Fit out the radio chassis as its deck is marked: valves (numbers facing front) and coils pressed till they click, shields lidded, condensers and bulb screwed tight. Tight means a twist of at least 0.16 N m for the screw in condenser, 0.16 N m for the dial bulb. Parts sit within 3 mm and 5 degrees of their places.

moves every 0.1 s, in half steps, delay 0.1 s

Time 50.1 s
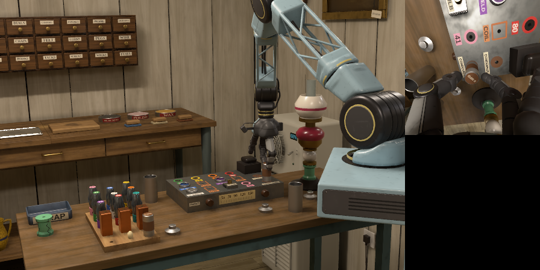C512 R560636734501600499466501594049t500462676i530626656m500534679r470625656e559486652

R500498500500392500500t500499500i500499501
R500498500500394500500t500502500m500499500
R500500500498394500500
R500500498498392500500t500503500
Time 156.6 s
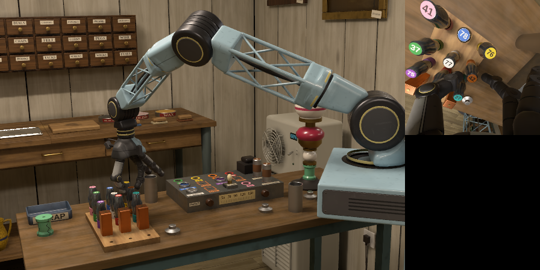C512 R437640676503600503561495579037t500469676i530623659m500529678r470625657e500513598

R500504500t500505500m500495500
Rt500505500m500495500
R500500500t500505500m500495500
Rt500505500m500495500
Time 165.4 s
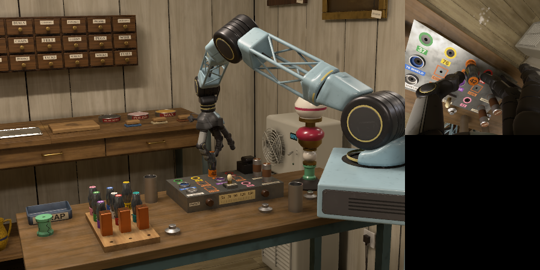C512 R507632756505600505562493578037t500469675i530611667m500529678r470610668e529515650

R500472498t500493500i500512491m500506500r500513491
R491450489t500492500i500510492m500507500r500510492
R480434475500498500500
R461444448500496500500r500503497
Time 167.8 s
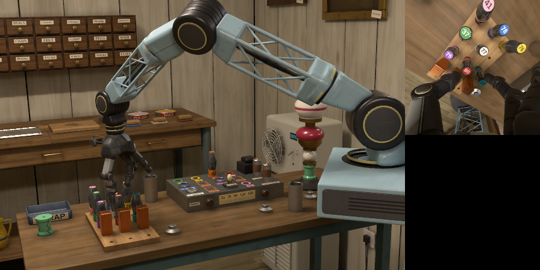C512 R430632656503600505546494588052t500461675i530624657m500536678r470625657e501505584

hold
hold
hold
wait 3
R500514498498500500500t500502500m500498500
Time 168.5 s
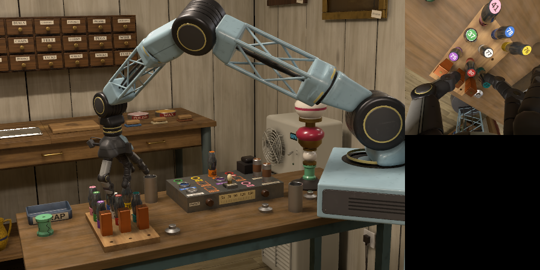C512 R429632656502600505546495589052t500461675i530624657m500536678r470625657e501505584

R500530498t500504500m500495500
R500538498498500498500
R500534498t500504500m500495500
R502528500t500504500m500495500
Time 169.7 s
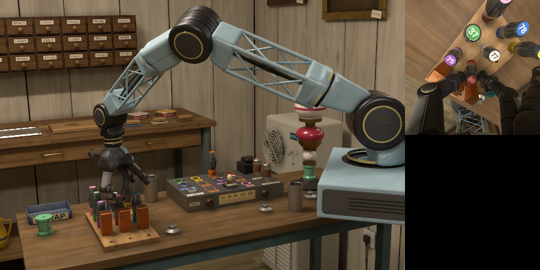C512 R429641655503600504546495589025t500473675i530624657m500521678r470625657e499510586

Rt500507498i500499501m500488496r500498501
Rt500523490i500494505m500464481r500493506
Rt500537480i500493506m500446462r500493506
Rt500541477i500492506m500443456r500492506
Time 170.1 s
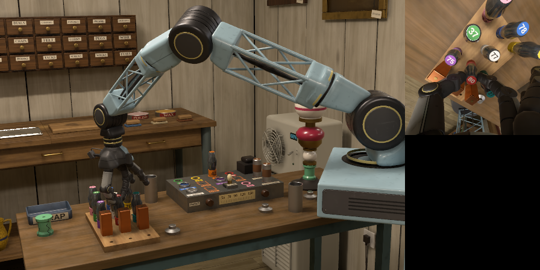C512 R429641655503600504546495589020t500475675i530620661m500518677r470620661e499510586

R500498500t500541477i500492506m500442456r500492506
R500490500t500540478i500492506r500492506
R500480500i500492505r500492505
R500470500i500492505r500492505
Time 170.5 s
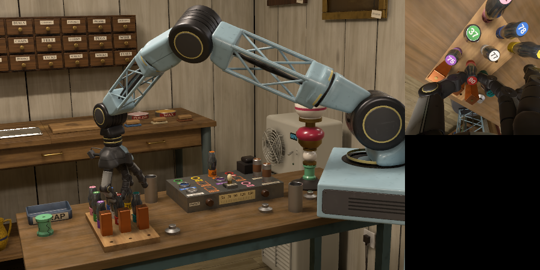C512 R429640655503600504546495589019t500476674i530611668m500519677r470611668e499509586

R500468500i500492505r500492505
R500478500i500492505r500492505
R502492500i500492505r500492504
Ri500493504r500493504
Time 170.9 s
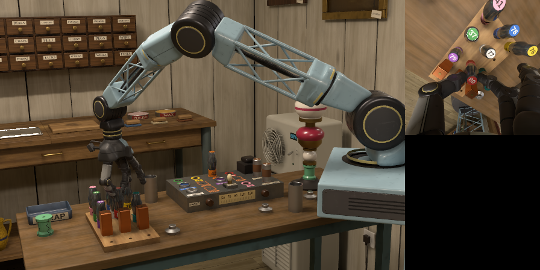C512 R429635655503600504546495589019t500476674i530601674m500519677r470601673e500506585

Rr500494503
hold
R500492500
R500476500
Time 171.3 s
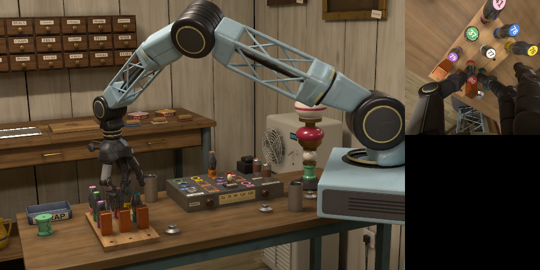C512 R429635655503600504546495589019t500476674i530597676m500519677r470595676e501506585

R500446500
R502414502
R514396505e531446486
R535398512e537438488
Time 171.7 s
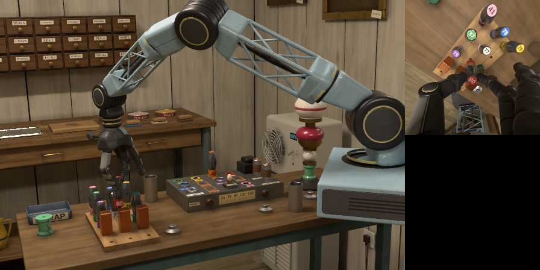C512 R430620656502600504546495589019t500476674i530597676m500519677r470595676e505498583

R564420524e544436497
R591448540e549436509
R614480553e547446519
R620498558e542454525
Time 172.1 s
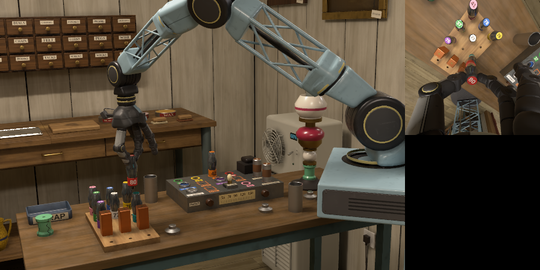C512 R447608663502600504546496589019t500476674i530597676m500519677r470595676e514485584

R621508564
R617512570
R613512577
R610512581
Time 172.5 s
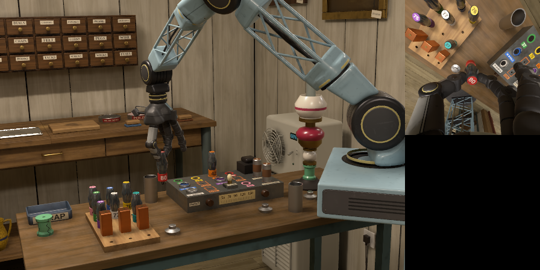C512 R471611677502600504546496589019t500476674i530597676m500518677r470595676e522479593

R606510587
R602512593500498498500
R595512598
R591512602
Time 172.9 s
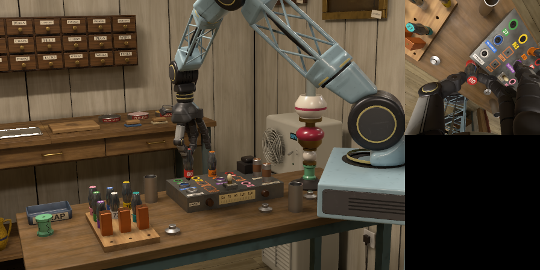C512 R491613696503600503545496589019t500476674i530597676m500518677r470595676e528478606

R585510607e515520571
R580510611
R572510616
R568512618502500500500
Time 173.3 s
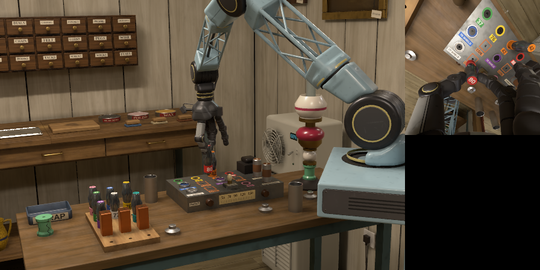C512 R507615718503600503545496589019t500476674i530597676m500518677r470595676e531483622

R564510622
R556510625
R551510627
R545512627502500500500
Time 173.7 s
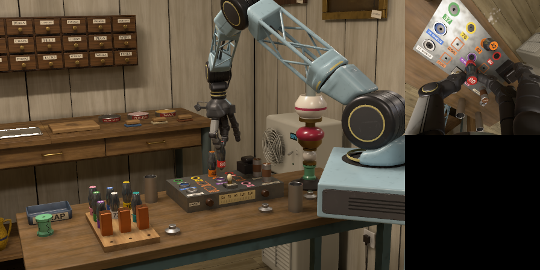C512 R519617743503600503545496589019t500476674i530597676m500518677r470595676e536494641

R535518612
R526532590
R516538559
R506534530
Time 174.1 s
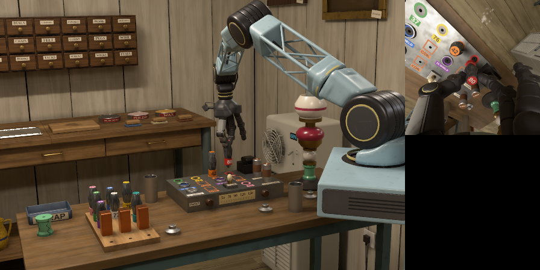C512 R525623763503600503545496589019t500476674i530597676m500518677r470595676e541507656

R499522510
R498510502
R500504500502500500500
hold
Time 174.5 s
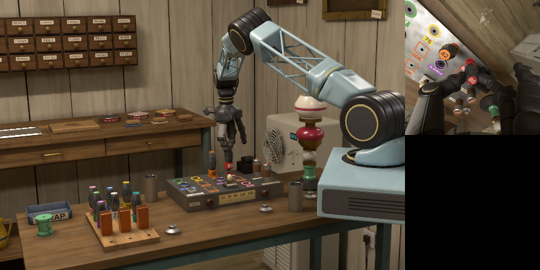C512 R525626764503600504545495589019t500476674i530597676m500518677r470595676e541510657

R500500498
hold
hold
hold
hold
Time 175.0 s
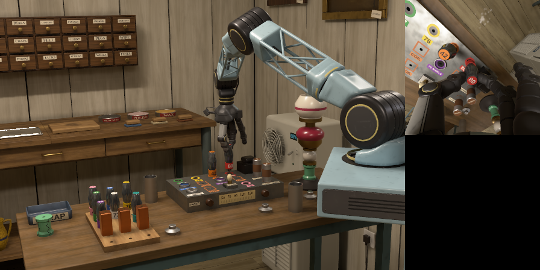C512 R525626764503600505545495589019t500476674i530597676m500518677r470595676e540510657

hold
R500502498
R500506496
R500508496
R500508498
R500508500
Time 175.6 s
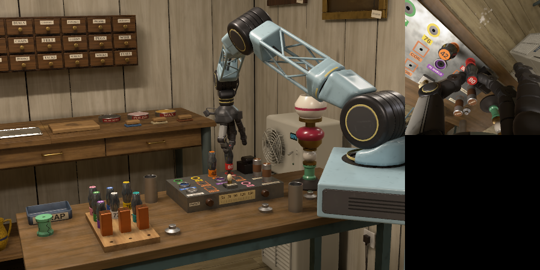C512 R525628764503600505545495589019t500476674i530597676m500518677r470595676e540510657

R500510500
R500508500t500539479m500442455
hold
hold
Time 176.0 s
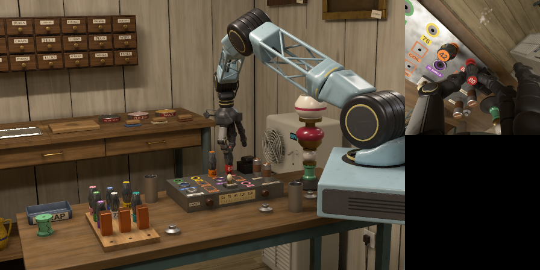C512 R525629764503600505545494589019t500476674i530597676m500518677r470595676e540511657

R500510500e494508498
R500518500
R500524498
R500524498
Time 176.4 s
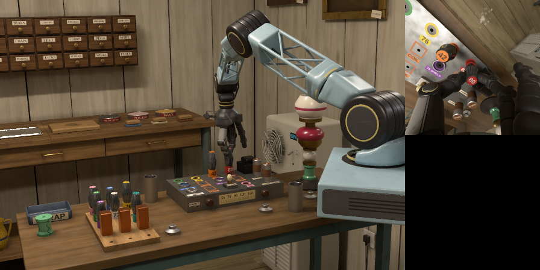C512 R525631764503600505545494589019t500477674i530597676m500519677r470595676e539512657

R500526498
R500528498t500539479m500442457
R500522500
hold
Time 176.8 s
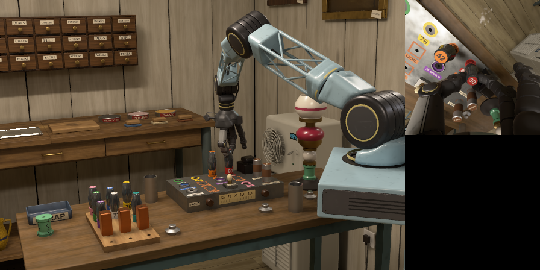C512 R525632764503600505545494589019t500477674i530597676m500519677r470595676e539513658

hold
R500512498
R500504500
R500500500
R500496500
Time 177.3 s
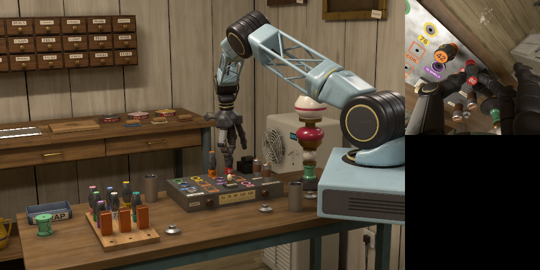C512 R525632764503600505545494589019t500477674i530597676m500519677r470595676e539512657

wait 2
R500498498t500521491m500466483
R500500500t500501500m500499500
Rt500499500m500500501
Rm500500499
Rt500500499m500499499
Rt500500499m500500499
Rt500496500i500502499m500504500r500502499
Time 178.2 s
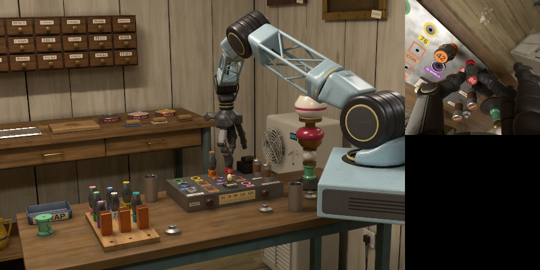C512 R525632764503600505545495589025t500474674i530597676m500522678r470595676e539512657

Rt500493501i500514492m500508500r500515492
Rt500491502i500520487m500508500r500522487
R500492498i500520487r500518489
R500480498t500493501i500514490m500506500r500514490
R493460490500498502500t500492500i500509493m500507500r500510492
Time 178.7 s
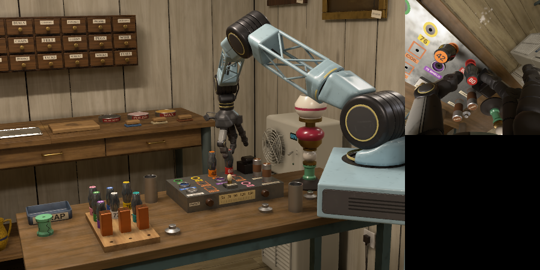C512 R525631764503600505545495589041t500466675i530618663m500530678r470615665e539511657

R485442479500494500500t500491500m500509500r500507494
R467444456500490500500i500503497r500504496
R449466431500486500500t500497500
R436492412500484500500t500500501i500502498r500503497
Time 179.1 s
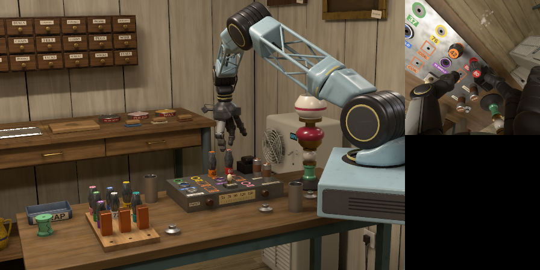C512 R520621758502600505541495591058t500458676i530623659m500539678r470622660e538502649

R429504400500480498500t500501500i500504497r500505496
R425506397500480498500e463466430
R425508397498480500500i500502498r500503497e465470432
R425510399498480500500
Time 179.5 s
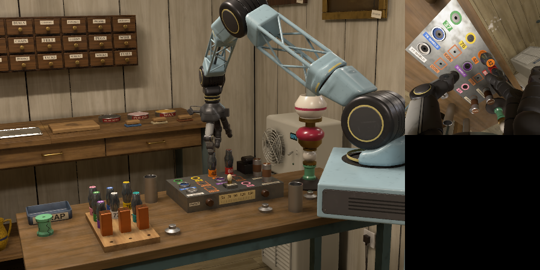C512 R506621738502600506528494596058t500458676i530625657m500539678r470625657e531494635

R425510399498478500500
R425510397500480500500
R425510397500480500500
R425510397498480500500
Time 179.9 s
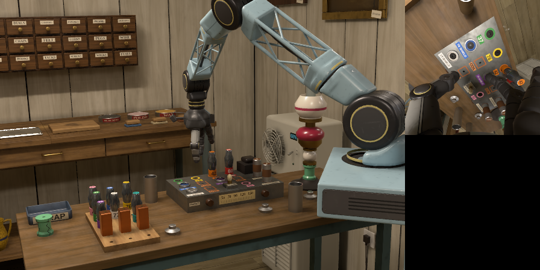C512 R491623717501600506514494599058t500458676i530625657m500539678r470625657e526489622

R425510399498480500500
R425510399498480500500
R425510397500478500500
R425510399500478500500
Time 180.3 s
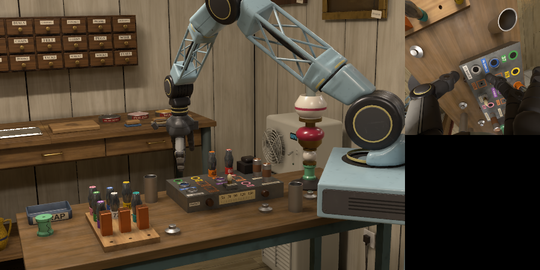C512 R476626696500600505500495600058t500458676i530625657m500539678r470625657e522486611

R425510397500480500500
R425510399500480500500e476502441
R425510399498480500500e476504443
R425510399498480500500
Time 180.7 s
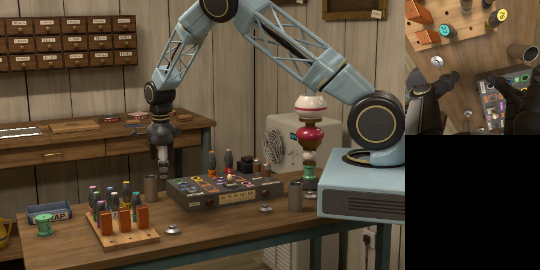C512 R461628675499600506485494599058t500458676i530625657m500539678r470625657e517486599

R425508399500480500500
R425512399500480500500
R427516401500480500500
R438524414498482500500
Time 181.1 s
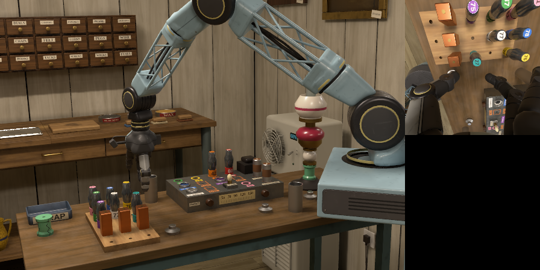C512 R446630654499600505471494596058t500458676i530625657m500539678r470625657e513488589

R451534431498486502500
R465536452500490502500
R480530471500494500500
R489516485
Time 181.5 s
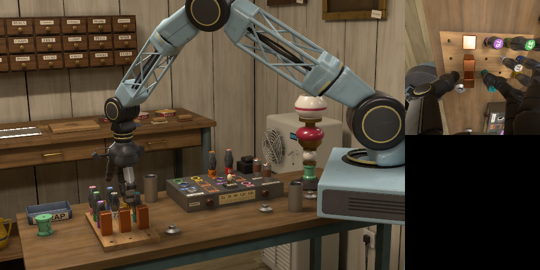C512 R437636641498600505462494592058t500458676i530625657m500539678r470625657e509493585

R496506494
hold
hold
hold
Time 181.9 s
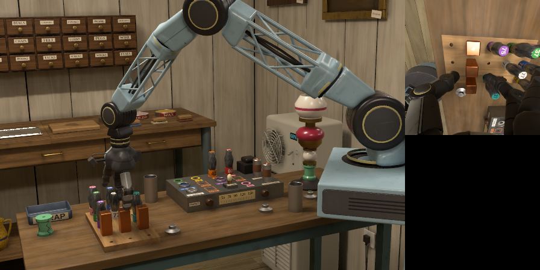C512 R436638640498600505462495592058t500458676i530625657m500539678r470625657e508493585

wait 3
R500514502t500503500m500497500
R500528502498500502500t500505500m500496500
R500538502m500496500
R500534502t500505500m500496500
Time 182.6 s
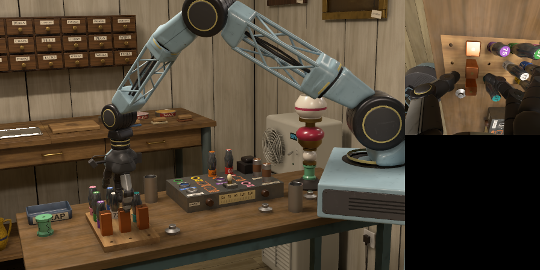C512 R436642640498600504462495592053t500461676i530625657m500537678r470625657e507496586

R500526500t500505500m500496500
R500518500t500505500m500496500
R500510500t500505500m500496500
Rt500505500m500496500
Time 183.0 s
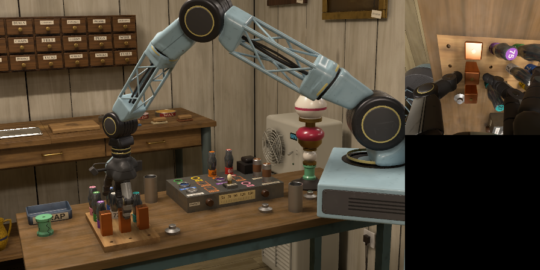C512 R436647640498600504462495592043t500466676i530625657m500532678r470625657e506498587

Rt500505500m500496500
Rt500504500m500496500
Rt500505500m500496500
Rt500504500m500496500
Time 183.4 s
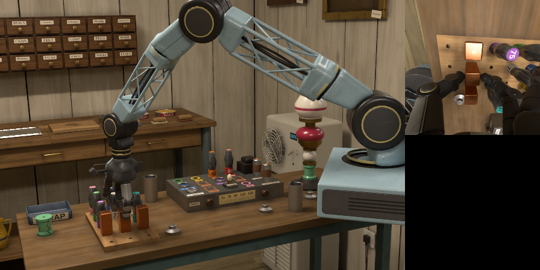C512 R436647640497600504462495592033t500471676i530625657m500528678r470625657e506498587

Rt500499500m500501500
Rt500515494i500497503m500476491r500497503
Rt500531486i500493506m500454476r500493506
Rt500542476i500493506m500441460r500493506
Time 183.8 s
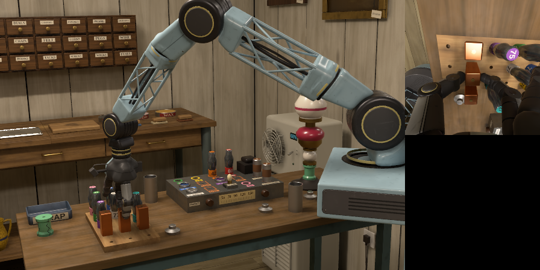C512 R436647640497600504462495592027t500474675i530622659m500524677r470622659e506498587

Rt500541477i500492506m500443461r500492506
R500498500t500541478i500492506m500442461r500492506
R500490500i500492506r500492506
R500480500i500492505r500492505
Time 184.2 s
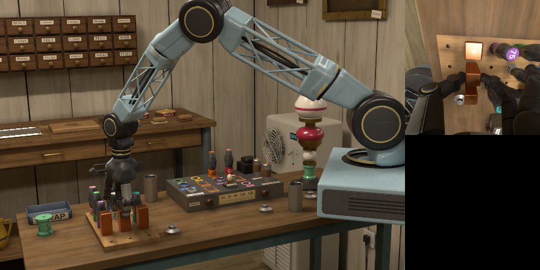C512 R436646640497600504462495592026t500475674i530613667m500525677r470613667e506498587

R502470500i500492505r500492505
R502468500i500492505r500492505
R500478502i500492505r500492505
hold
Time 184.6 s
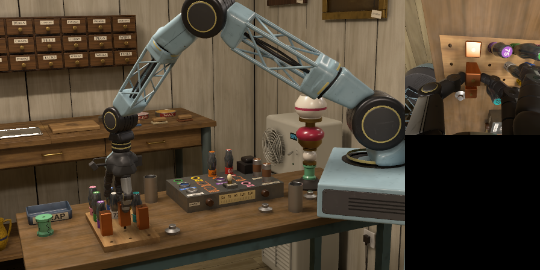C512 R436641640497600504462495592026t500475674i530603673m500525677r470603673e508494586

hold
R500500500
hold
R500490500
R500478500
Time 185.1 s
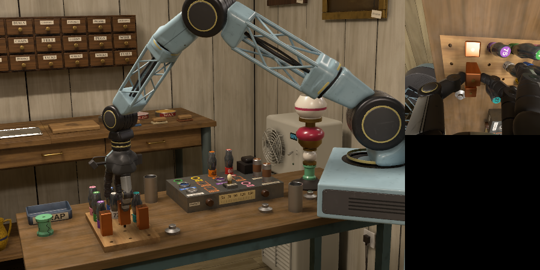C512 R436640640497600504462495592026t500475674i530600675m500525677r470600675e508494586

R502452502
R504426504
R515408521
R533408548e541452507
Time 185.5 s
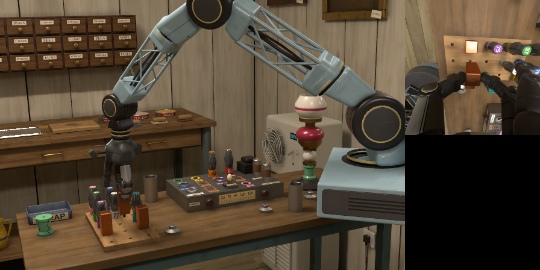C512 R437627642497600504462495592026t500475674i530600675m500525677r470600675e513487585

R551422575
R562440592
R571464600
R573492607
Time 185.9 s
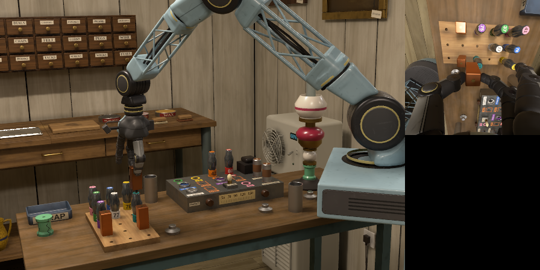C512 R448614659497600504462495592026t500475674i530600675m500525677r470600675e521479592

R575510609
R575518609502502498500
R575516609
R575516609
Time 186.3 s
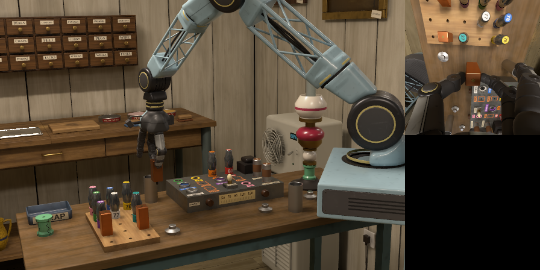C512 R463617681498600504462495592026t500475674i530600675m500525677r470600675e525480606

R578516611
R578516611
R575516609e518520565
R575516609502500500500
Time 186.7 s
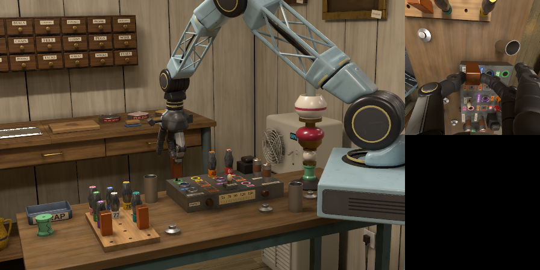C512 R479621704498600504462495593026t500475674i530600675m500525677r470600675e530484620

R573514607
R575516607502502500500
R566522594
R551538573
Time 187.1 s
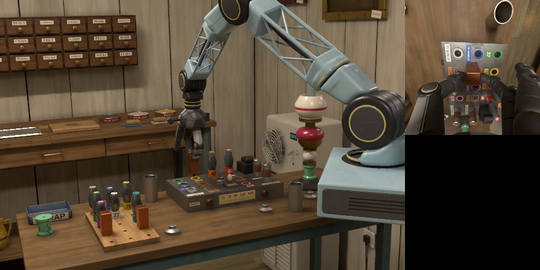C512 R493624725498600505463495593026t500475674i530600675m500525677r470600675e534490634

R531540546
R514534523
R505520508
R502510500
